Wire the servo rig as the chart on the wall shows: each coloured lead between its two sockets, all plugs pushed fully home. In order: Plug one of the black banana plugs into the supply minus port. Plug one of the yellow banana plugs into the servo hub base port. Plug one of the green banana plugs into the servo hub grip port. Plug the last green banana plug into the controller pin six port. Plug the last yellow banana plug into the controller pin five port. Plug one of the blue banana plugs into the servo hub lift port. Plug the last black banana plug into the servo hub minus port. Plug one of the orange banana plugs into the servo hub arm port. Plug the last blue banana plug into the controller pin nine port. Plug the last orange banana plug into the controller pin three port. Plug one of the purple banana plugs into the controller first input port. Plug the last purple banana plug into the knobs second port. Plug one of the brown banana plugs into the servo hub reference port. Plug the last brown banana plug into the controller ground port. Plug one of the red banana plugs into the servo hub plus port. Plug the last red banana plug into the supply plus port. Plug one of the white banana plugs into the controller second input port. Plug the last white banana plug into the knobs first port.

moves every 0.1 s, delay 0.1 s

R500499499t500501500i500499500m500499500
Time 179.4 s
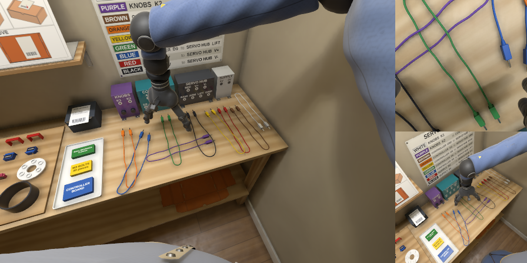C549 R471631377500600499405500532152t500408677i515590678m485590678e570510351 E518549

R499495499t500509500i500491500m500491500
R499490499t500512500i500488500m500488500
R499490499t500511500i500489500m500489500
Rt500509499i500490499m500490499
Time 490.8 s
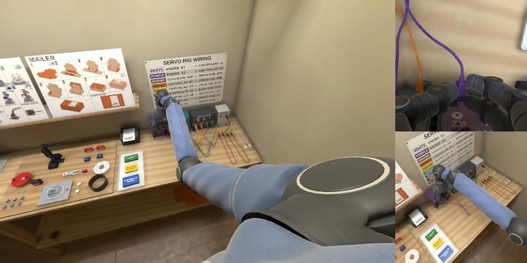C545 R440708463483598495406483470007t500486676i515515678m485514678e496653346 E466545

R497498505
hold
hold
Rt500513495i500488495
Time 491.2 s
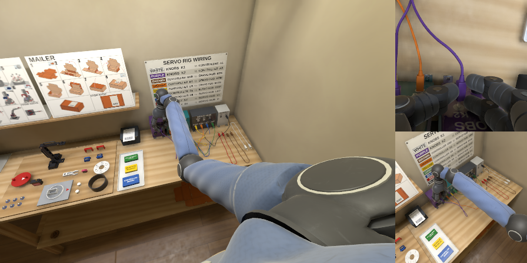C545 R439709465484599496406483471007t500486676i515515678m485515678e497652348 E466545

hold
Rt500514494i500487495m500488495
R499498501t500515493i500486494
R499498502t500516493m500487495
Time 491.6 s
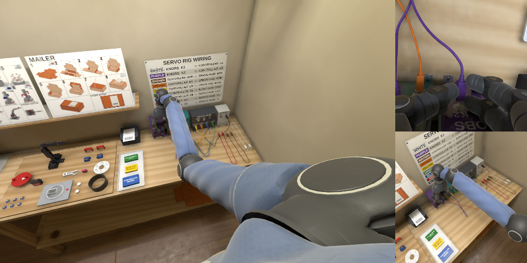C545 R439709466483599496406483471006t500486676i515515678m485514678e497652348 E466545

R499497503
R499497503
R499498502
hold
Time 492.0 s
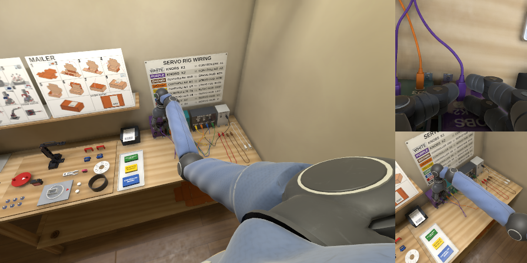C545 R439709467483599496406483470006t500486676i515515678m485514678e497651350 E466545

hold
R500497504500495500500
R500497505500490500500
R499497504500493500500
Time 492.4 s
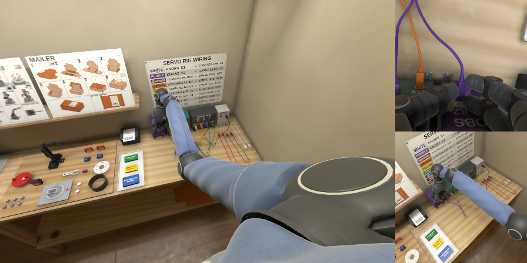C545 R439709467484599495407483467006t500486676i515515678m485514678e497650351 E466545

Rt500517492i500487495
hold
hold
R499498502t500509497i500493498m500494498
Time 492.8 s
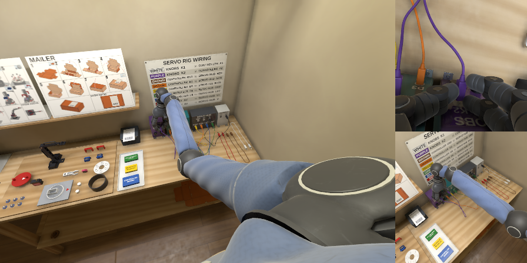C545 R439709468484599494410483461006t500486676i515515678m485513678e496649353 E466545

R499498501t500499500i500499500m500499500
R500498500t500498500i500501500m500501500
Rt500497500i500502499m500503500
Rt500497500i500504499m500504500
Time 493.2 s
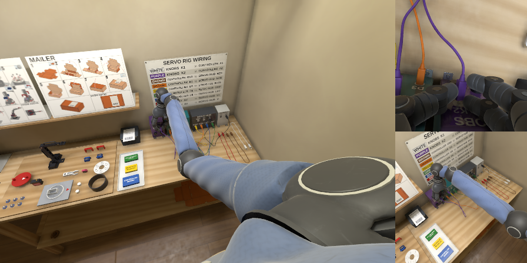C545 R439709467484599494410483461008t500484677i515517679m485514678e496649352 E466545

Rt500493500i500506499m500507500
Rt500492500i500506500m500509501
R499498499t500492500i500502501m500509501
Rm500508501
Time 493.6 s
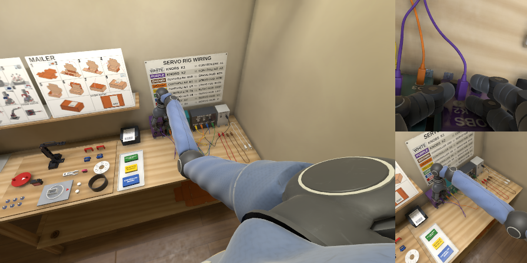C545 R439709467484599494409483461019t500479676i515522677m485518677e497649352 E466545

Ri500499500m500506501
hold
Rm500501500
R501498498500500500500t500502500i500499500m500497500
